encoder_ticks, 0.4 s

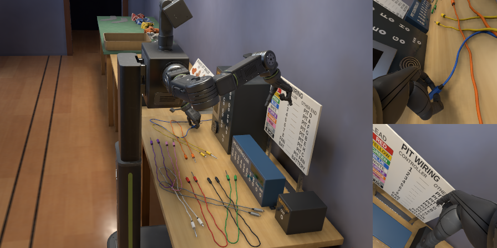R joints 14 101 6 122 -90 70 -146, 434 -368 434, 0 0 -100, 100 0 0, 61, tips 13 -11 103, 13 89 104, 5 36 63, -8 33 56, -18 33 50. L joints 14 84 -78 117 147 14 -117, 294 318 13, 23 16 -96, -56 83 0, 1, tips 15 -29 89, 15 -48 91, 5 -37 53, -9 -36 47, -18 -35 43. Torso joints 837. Base. Camera -257 -1686 994, 22 88 -42, 97 -22 5
2210,3197,2118,3431,1025,2849,390,61,13,-11,103,13,89,104,5,36,63,-8,33,56,-18,33,50,2204,3001,1164,3382,3721,2204,721,1,15,-29,89,15,-48,91,5,-37,53,-9,-36,47,-18,-35,43,837,0,0,2048

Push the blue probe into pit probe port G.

2213,3195,2117,3432,1024,2851,391,61,13,-10,103,13,89,104,5,36,63,-9,33,56,-18,33,50,2170,2975,1193,3354,3720,2183,714,0,15,-34,88,17,-42,87,5,-37,53,-9,-36,47,-18,-35,43,837,0,0,2048
